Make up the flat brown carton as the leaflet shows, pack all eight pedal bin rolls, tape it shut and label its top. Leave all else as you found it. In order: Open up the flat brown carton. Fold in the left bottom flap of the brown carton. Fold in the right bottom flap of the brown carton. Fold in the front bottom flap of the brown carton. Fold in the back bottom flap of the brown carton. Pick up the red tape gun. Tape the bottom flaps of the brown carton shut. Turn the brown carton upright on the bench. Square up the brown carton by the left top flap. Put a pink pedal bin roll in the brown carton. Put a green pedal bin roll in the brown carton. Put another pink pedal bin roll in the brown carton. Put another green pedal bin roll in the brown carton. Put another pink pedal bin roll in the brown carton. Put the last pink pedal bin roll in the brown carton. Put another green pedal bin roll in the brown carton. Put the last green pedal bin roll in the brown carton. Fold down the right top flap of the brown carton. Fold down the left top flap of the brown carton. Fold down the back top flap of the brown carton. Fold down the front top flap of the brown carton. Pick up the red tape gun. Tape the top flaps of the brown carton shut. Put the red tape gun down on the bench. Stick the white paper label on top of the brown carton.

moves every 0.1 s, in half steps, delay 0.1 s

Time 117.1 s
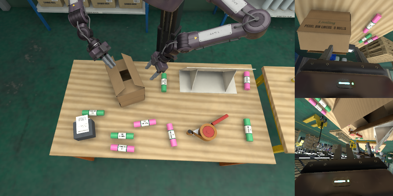C566 R451698386561556444551527582014e399642499 L503716384445581481533500406070e610627390

L602526440499504501500
L603526445
R499498504 L602528443499502501500
L602534443500504503500
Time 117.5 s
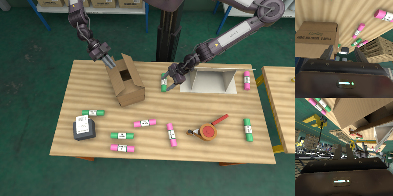C566 R451699386561556444551527582014e399642499 L526722370443580481531500405070e626626406

L597546445
L589558447500502500500
L579574455500504500500
L571586460499504501500
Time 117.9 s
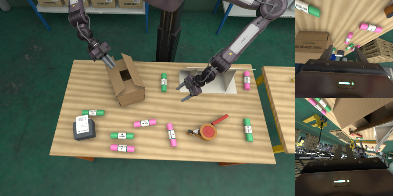C566 R451698386561556444551527582014e399642499 L548733357442579483529501404070e628626409

L555582470e462528456
L542568480e465536462
L525542491499500499500e476526476
L508514497e490512493
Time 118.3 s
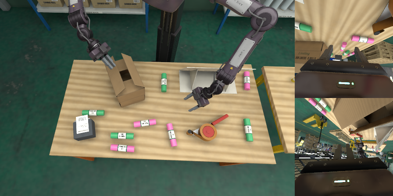C566 R451699386561556444551527582014e399642499 L561751349440579484527501404070e620631400

Le496504496
L499498504500500500500
hold
hold
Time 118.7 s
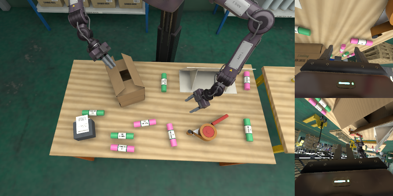C566 R451699386561556444551527582014e399643499 L562753348440579484526500404070e619633399

hold
hold
R499500504 L497498503
hold
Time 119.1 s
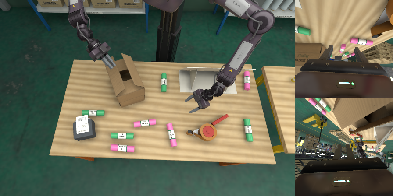C566 R451699386561556444551527582014e399643499 L562753348440579484526501404070e619633399

R499500504
hold
hold
B501501502
B504509512
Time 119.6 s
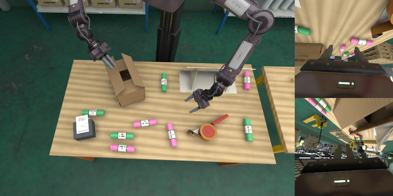C566 R451699386561556444551527582014e399643499 L562753348441579484526501404070e619633399

L500498503 B509522527
B514535541
B517543551
B517547556
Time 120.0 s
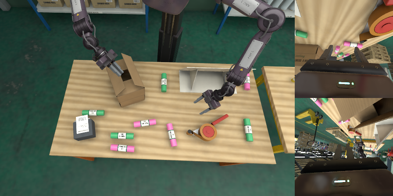C566 R467699370566556450543527586014e404643482 L581752343443579478536500407070e631633398

B517545554
R499496513497500500500 B514538545
B510526532
B505512516
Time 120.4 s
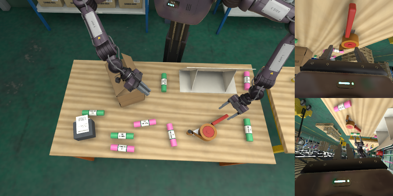C566 R503699345573556461529527592014e421643446 L619754336446579470550501413070e659633400

R484496510
hold
hold
hold
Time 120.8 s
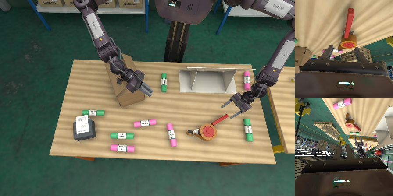C566 R503699345574555461528527592014e423643441 L619752338447579469551500414070e664632402

hold
hold
hold
hold
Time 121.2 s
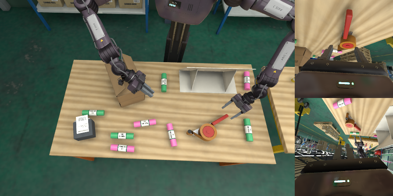C566 R505699344573556462527527592014e424643440 L621753337447579469551501414070e663633401

hold
L496502501
L491528494
L484558487
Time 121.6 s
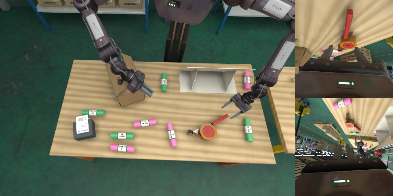C566 R504699345574556461528527592014e424643440 L620754337447579469551500414070e663633401

L476578482500502500500
L472588480
L465586482
L462574482499500499500
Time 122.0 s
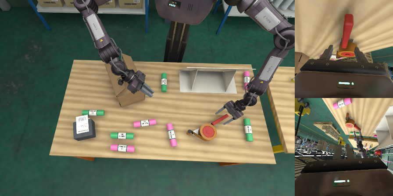C566 R505699344573556461528527592014e424643440 L615773332446579470550501413070e653646391

L467556485
L476538490499500499460
L487516496499500499460
L497502500500500500460
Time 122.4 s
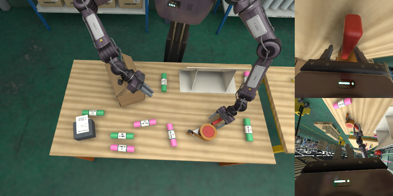C566 R504699344573556461528527592014e424643440 L608784329446579470549500413070e642660388

hold
hold
L499498501499500499460
L499498501499500499460
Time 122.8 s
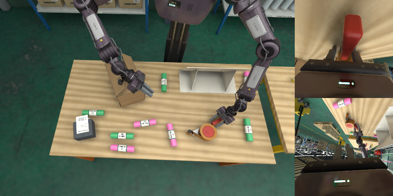C566 R505699344573556461528527592014e424643440 L609784329446579470549500413040e641661388

L497496503500500500467
hold
hold
R503496506501502501540 L499492501
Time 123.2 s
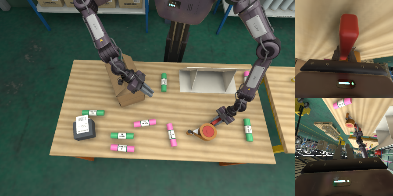C566 R505699344574556461528527592014e424643440 L609784329447579469550500413022e642661388

R520484520510512504540 L499464501
R538472535518520510540 L500430500e537438491
R548466542523524511540 L501400499e551414503
R547468541521524510540 L501384504e557412517
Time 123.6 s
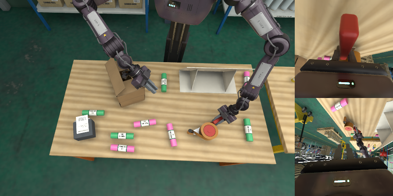C566 R510695349566563460536520591021e423641441 L609775329448580470550500413022e646653387

R527480527513516507540 L499392501
R506494511506506503540 L496414501
R496500501500500500540 L494450500
R494500500499500499540
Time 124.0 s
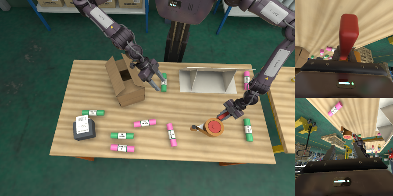C566 R516691353559569459544514588064e424639438 L609755329447580470550500413022e657637392

R497500503500500500539
hold
hold
hold
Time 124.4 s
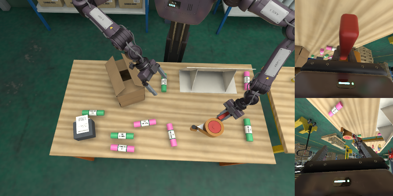C566 R515692353559569459544514588110e424640438 L609754329447580470549501413022e658636393

hold
hold
hold
B499497497
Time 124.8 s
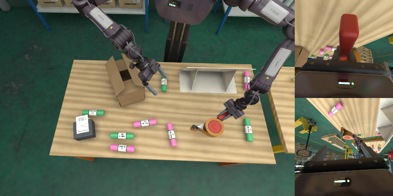C566 R516692353559569459544514588110e424640438 L609754329447580470549500413022e658636393

B494486486
B487472472
B481460460
B478453453
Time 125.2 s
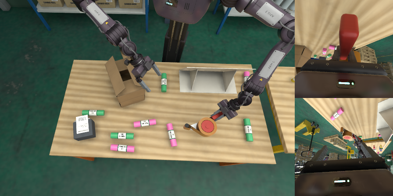C566 R504692360557570456549514586110e418639448 L595755330445579474544501410022e650636393

B477451452
B479455456
L511502497499498504500 B483464464
B489478476
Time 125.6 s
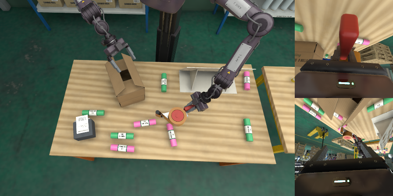C566 R468692387551569448561514578110e400639484 L555753344443580481531500405022e621636396

L514504491499500504500 B496492491
hold
hold
hold
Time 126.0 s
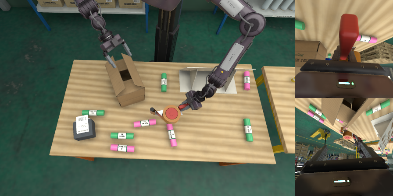C566 R466692390549569447563514576110e396640493 L551755345441579483529500404022e613636397

hold
hold
hold
hold
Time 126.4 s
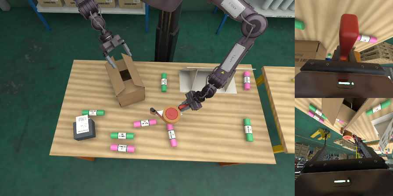C566 R465692391549569447563514576110e396639494 L550754346441579482529500404022e614636397

hold
L501498499
R500504503503500503500 L499490504497504503500
R496532510520500511500 L492458511490522504500
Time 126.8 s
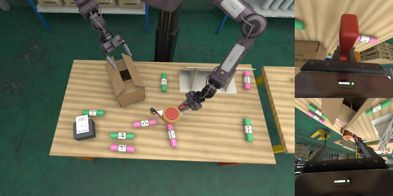C566 R465692390548570447563514576110e396640493 L551754345441579483528500404022e613636397

R494560514538500524500 L483422517484540507500
R496572513547500530500 L479396518479554510500
R497566511544500530500 L477384520475562514500
R497538508527500518500 L476378521473564518500
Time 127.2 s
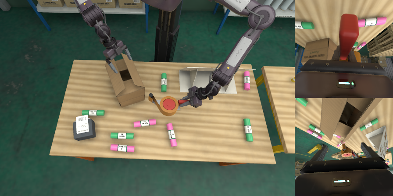C566 R464705392535589470562502579110e400638479 L547737349434575495495488401022e618630401

R496510507 L475376526472564520500
R496500510 L470374530469562523500
R497498508499500501500 L465374533468560524500
L458382537468558527500
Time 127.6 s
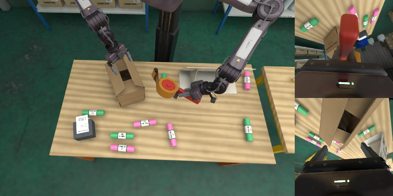C566 R464709392530593477562500579110e404637471 L542711353426565514453464420022e623626406

L449392543469558528500
L438404548468556530500
L427414557466554534500
L421424565465552535500
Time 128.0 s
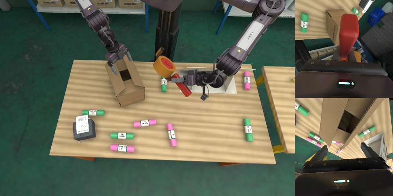C566 R464709392529593477562500579110e405637471 L530689363423556532436435459022e623624406

L417432570465552535500
L415434571466550537500
L417438567466548540500
L418440565465546541500e463488463
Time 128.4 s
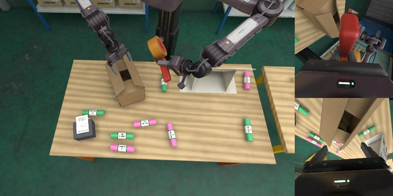C566 R464708392529593477562500579110e404637471 L511675377426546548450414505022e619623401

L417442567465544541500e459482462
L415450568466542543500
L415456568465540544500
L421468562469534540500
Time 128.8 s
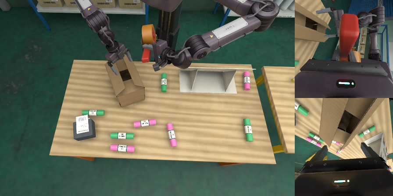C566 R464709392529593477562500579110e405637471 L492664392431539561487411543022e611620394

L432482554476528533500
L462490533489516520500
L490494510499504507500
hold
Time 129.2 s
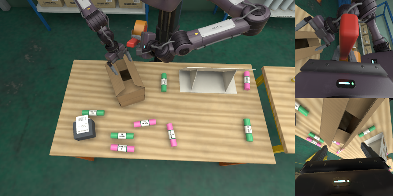C566 R464709392529593477562500579110e405637471 L480660401434535567514419557022e601619387

hold
hold
L500498503503500497500
hold
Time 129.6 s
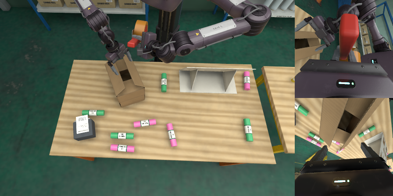C566 R464708392529593477562500579110e405637471 L481660400434535567514419557022e601620387

R497498503
L500498503504500499500
R499498504
hold
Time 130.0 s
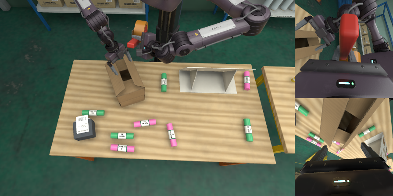C566 R464708392529593477562500579110e405637471 L481661400435535567513418556022e601619387

hold
R506516489486492477500 L463506531492490500500
R511534475473484456500 L428516558480480500500
R504540476470484453500e490552547 L414518570477476500500e459496479
R500538477470486459500 L415516568477476500500
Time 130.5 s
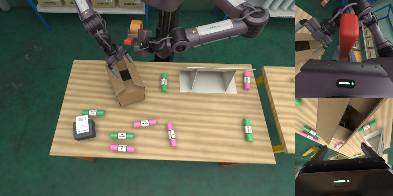C566 R466712389545584471557498582110e403643477 L474663406430540559509423563022e598620386

R500544486479490473500 L420516564477478500500
R503550494490496487500 L425518561477478500500
R504554499496500496500 L432522560477478500500
R504556501499500499500 L438528557476480499500e385490482
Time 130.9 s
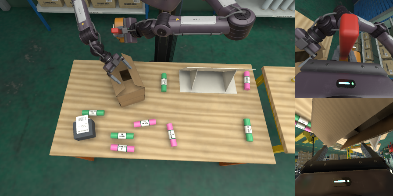C566 R466722385564568463550500587110e404651481 L455668420421549536496437578022e584619380

R500554503 L446538554473482496500e381494489
R499554504 L458548548469482494500e380500499
R499554504 L469558543467482493500
R499550504 L479566535467484490500
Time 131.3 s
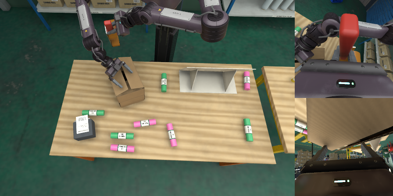C566 R466733385565566463549500587110e407656479 L443677431418557511482456588022e558618378

R497534503 L485568533467486490500
R499524507 L486570531467486490500
L487570533466486489500
L487562533467486490500
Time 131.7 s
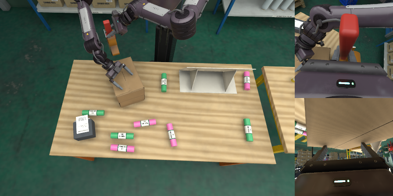C566 R466737384566565462549500587110e408658478 L438692438423562486469483594022e531623385

L493534521482492496500
hold
L506496497500500500500
hold
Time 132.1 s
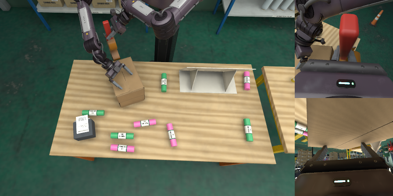C566 R466737385566565462550500587110e409658478 L436701443427562471463499593022e517633394

hold
L503508494497500500500
L506520489494500500500
L507520484
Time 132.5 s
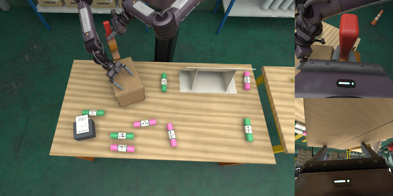C566 R466737384566565462550500587110e409658478 L437702442427562470463501593022e517633395

L510516482499500499500
L513506479499500499500
L513498479
L511494480
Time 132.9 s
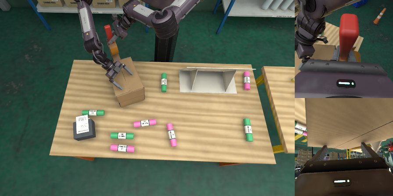C566 R466737384566565462550500587110e409658478 L438706438428562469463503593022e518631393

L511494477
L508490480
L507486484
L506482486489498497500
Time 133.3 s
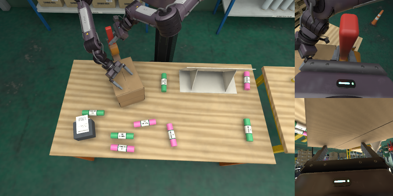C566 R466737385566565462550500587110e409658478 L439705436427562472463498593022e521626391

L506478486
L506474486
L504474487
L503478486
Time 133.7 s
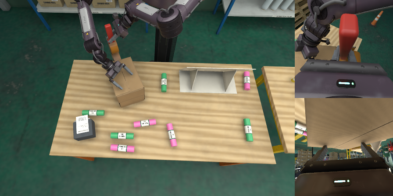C566 R466737385566565462550500587110e409658478 L439700436427562472463498593022e523627390

L504480484
L506482486
L504486487
L504490487
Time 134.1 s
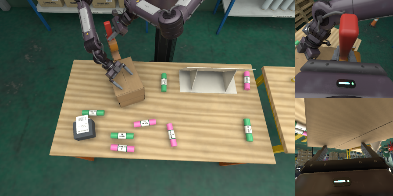C566 R466737385566565462550500587110e409658478 L439696436427562472463498593022e524627389

L504492487
L504492487
L506492486
L507488482494498497500
